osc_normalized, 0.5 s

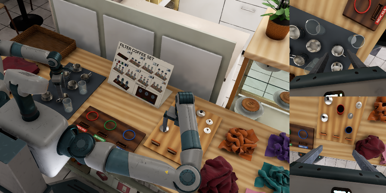R 430 -523 235, 0 0 -100, 0 -100 0, 128. L 479 268 99, 0 0 -100, -87 -50 0, 78. Base. Camera -382 -718 1381, 61 29 -73, 46 -89 3

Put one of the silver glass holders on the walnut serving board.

[-0.007, 0.001, 0.006, 0.000, 0.000, 0.000, -1.00, -0.005, 0.004, -0.034, 0.004, 0.004, -0.014, -0.22, 0.000, 0.000, 0.000]
